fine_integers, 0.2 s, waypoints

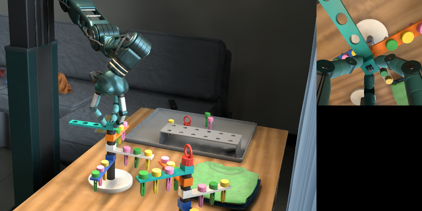R 442 -452 209, -2 0 -100, 83 56 -2, 25, tips 0 -21 152, 17 10 152, -20 11 152. Base. Camera 965 -1640 702, -28 90 -32, 95 31 5
44240,-45168,20899,-14653,-27565,107,2535,0,-2066,15174,1689,975,15163,-1971,1138,15155,0,0,0

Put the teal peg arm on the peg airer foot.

44147,-45183,20574,-14659,-27553,122,1023,-100,-1187,14787,1271,665,14956,-1155,129,14672,11,1,4
